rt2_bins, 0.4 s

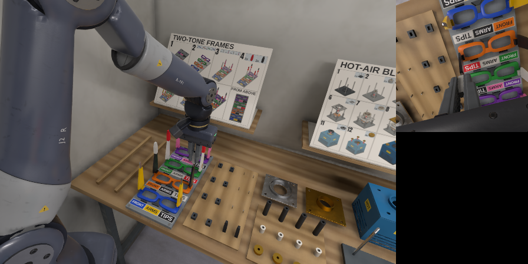R 327 -329 145, 1 0 -100, 56 83 0, 9. Camera -154 -221 568, 81 -19 -55, -18 -98 8

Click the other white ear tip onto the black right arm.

0 128 129 109 128 129 130 255
